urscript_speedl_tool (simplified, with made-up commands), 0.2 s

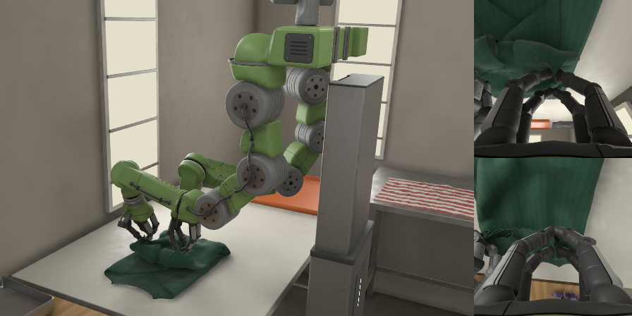R -145 687 1373, -13 99 0, 89 12 -43, 0, tips 18 -2 147, 18 7 148, -18 12 145, -18 -5 145. L -266 680 1426, 15 92 35, -91 -2 42, 1, tips 18 8 146, 18 -8 144, -18 -5 147, -18 4 147. Base. Camera 779, 1 28 96, 100 -3 0

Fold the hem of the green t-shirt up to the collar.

right: speedl(in_tool([-0.017, 0.010, 0.091, -0.03, -0.01, 0.00]), a=5)
right: rq_move(254)
right: set_thumb([0.000, 0.000, 0.000])
right: set_index([0.000, 0.000, 0.000])
right: set_middle([0.000, 0.000, 0.000])
right: set_ring([0.000, 0.000, 0.000])
left: speedl(in_tool([0.053, -0.002, 0.076, 0.02, 0.03, 0.00]), a=5)
left: rq_move(255)
left: set_thumb([0.000, 0.000, 0.000])
left: set_index([0.000, 0.000, 0.000])
left: set_middle([0.000, 0.000, 0.000])
left: set_ring([0.000, 0.000, 0.000])
set_base([0.000, 0.000, 0.00])
